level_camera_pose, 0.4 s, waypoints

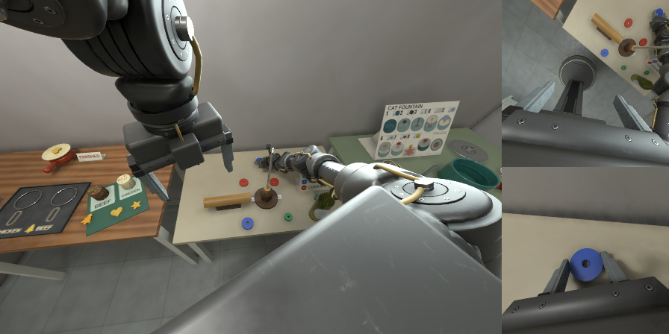R 60 801 708, -38 67 64, 86 0 50, 58. L -95 242 173, 0 100 0, 86 0 50, 110. Base. Camera 1493, 0 77 63, 100 0 0
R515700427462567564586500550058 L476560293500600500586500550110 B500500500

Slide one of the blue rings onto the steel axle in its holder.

R515664420441567545561500579048
